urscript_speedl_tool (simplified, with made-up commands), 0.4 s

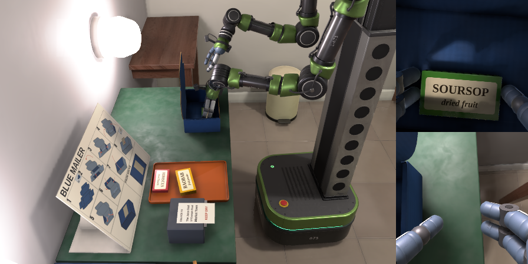R 14 817 1474, -50 87 -1, -1 0 100, 39, tips 0 -29 145, 12 28 146, -12 28 147. L -8 928 1263, -29 96 -3, 0 3 100, 86, tips 0 51 146, 12 -52 147, -12 -52 147. Base. Camera 953, -3 64 77, 100 5 0

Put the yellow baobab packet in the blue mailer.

right: speedl(in_tool([0.000, 0.000, 0.000, 0.00, 0.00, 0.00]), a=5)
right: rq_move(175)
right: set_thumb([0.000, 0.000, 0.000])
right: set_index([0.000, 0.000, 0.000])
right: set_middle([0.000, 0.000, 0.000])
left: speedl(in_tool([0.000, 0.000, 0.000, 0.00, 0.00, 0.00]), a=5)
left: rq_move(4)
left: set_thumb([0.000, 0.049, 0.000])
left: set_index([0.000, -0.050, -0.002])
left: set_middle([0.000, -0.042, 0.001])
set_base([0.000, 0.000, 0.000])
